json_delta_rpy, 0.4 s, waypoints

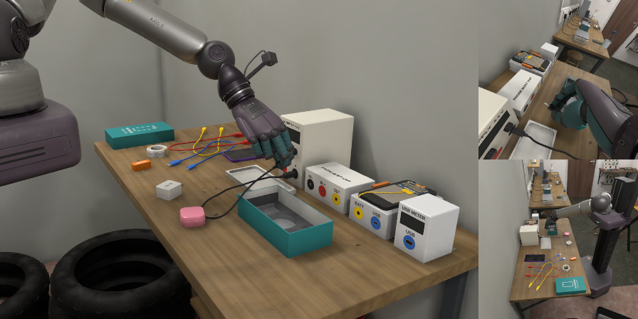R 514 -167 97, 33 -11 -94, -32 -95 0, 6, tips 15 37 124, 23 58 125, 7 58 125, -10 42 56, -22 42 51. Base. Camera -146 -692 408, 67 65 -35, 70 -72 0

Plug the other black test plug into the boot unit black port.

{"arm": {"position": {"x": 13.1, "y": -3.5, "z": -44.4}, "rotation": {"roll": -0.1, "pitch": -0.2, "yaw": 0.8}, "grip": 0.00, "thumb": {"thumb_x": 2.7, "thumb_y": 21.6, "thumb_z": -8.9}, "index": {"index_x": -1.4, "index_y": -10.8, "index_z": -3.6}, "middle": {"middle_x": -1.1, "middle_y": -10.9, "middle_z": -5.0}, "ring": {"ring_x": -0.1, "ring_y": 0.2, "ring_z": -0.1}, "little": {"little_x": 0.7, "little_y": -0.8, "little_z": 0.6}}, "base": {"forward": 0.1, "left": 0.0, "turn_left": 0.0}}
